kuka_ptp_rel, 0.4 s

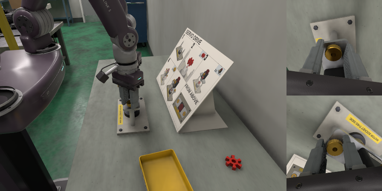R joints -22 22 28 105 0 25 -23, 383 -58 119, 0 -1 -100, -71 70 0, 32. L joints -16 29 16 113 0 22 -96, 393 96 118, -1 0 -100, 93 -37 -1, 38. Torso joints 781. Base. Camera 378 -579 489, 8 83 -55, 99 -12 -4

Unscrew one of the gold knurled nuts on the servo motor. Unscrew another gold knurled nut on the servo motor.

R: PTP_REL {A1 0.44, A2 0.77, A3 -0.42, A4 -1.09, A5 -0.60, A6 1.10, A7 -45.30}
R: GRIP(0.0)
L: PTP_REL {A1 0.14, A2 -0.33, A3 0.60, A4 -0.37, A5 0.07, A6 0.05, A7 -1.80}
L: GRIP(0.4)
